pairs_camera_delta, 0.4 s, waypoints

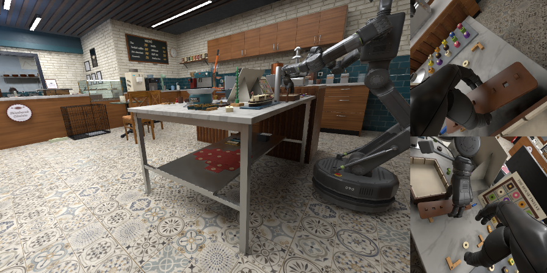R 888 -571 1611, 4 96 27, -99 2 10, 65, tips 15 6 124, 24 87 125, 6 87 126, -10 40 66, -22 39 59. L 768 -391 1596, 4 96 27, -73 21 -65, 53, tips 15 -11 125, 24 -79 126, 7 -79 125, -10 -41 57, -21 -40 52. Base. Camera 934, -4 -96 -27

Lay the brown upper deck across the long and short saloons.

R: position x=+0 y=+1 z=+0 rotation rx=+0.1 ry=-0.1 rz=+0.0 grip=+1 thumb thumb_x=+0 thumb_y=+0 thumb_z=+0 index index_x=+0 index_y=+0 index_z=+0 middle middle_x=+0 middle_y=+0 middle_z=+0 ring ring_x=+0 ring_y=+0 ring_z=+0 little little_x=+1 little_y=+0 little_z=-1 | L: position x=-50 y=-67 z=-57 rotation rx=-0.6 ry=-10.6 rz=-2.8 grip=-15 thumb thumb_x=+1 thumb_y=-12 thumb_z=-1 index index_x=-1 index_y=+5 index_z=-1 middle middle_x=+0 middle_y=+6 middle_z=-1 ring ring_x=-1 ring_y=-1 ring_z=-1 little little_x=+0 little_y=-1 little_z=-1 | base forward=+0 left=+0 turn_left=+0.0
